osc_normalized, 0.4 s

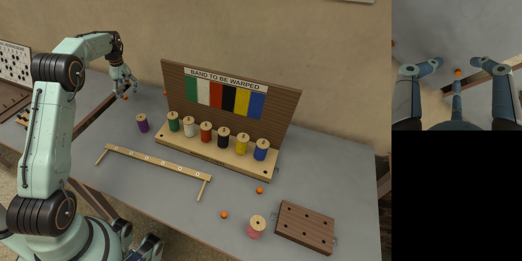R 557 213 93, -1 0 -100, -50 87 0, 58, tips 0 -37 147, 32 19 147, -32 19 146. Base. Camera -62 -487 753, 59 31 -75, 43 -90 -4

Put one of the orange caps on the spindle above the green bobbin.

[0.137, 0.312, -0.152, 0.000, 0.000, 0.000, 0.18, 0.000, 0.000, 0.000, 0.000, 0.000, 0.000, 0.000, 0.000, 0.000, 0.000, 0.000, 0.000]
